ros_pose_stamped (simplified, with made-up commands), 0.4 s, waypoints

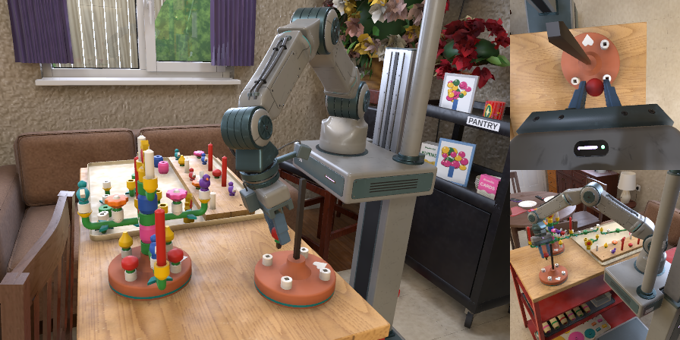R 455 434 135, -34 -3 -94, -6 100 -1, 30. Base. Camera 741 1062 493, -33 -89 -32, -94 33 4
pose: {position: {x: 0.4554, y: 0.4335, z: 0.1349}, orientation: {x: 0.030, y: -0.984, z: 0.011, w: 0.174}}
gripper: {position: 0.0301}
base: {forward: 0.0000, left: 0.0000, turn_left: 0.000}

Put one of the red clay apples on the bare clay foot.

pose: {position: {x: 0.4594, y: 0.4588, z: 0.1062}, orientation: {x: 0.031, y: -0.984, z: 0.007, w: 0.173}}
gripper: {position: 0.0202}
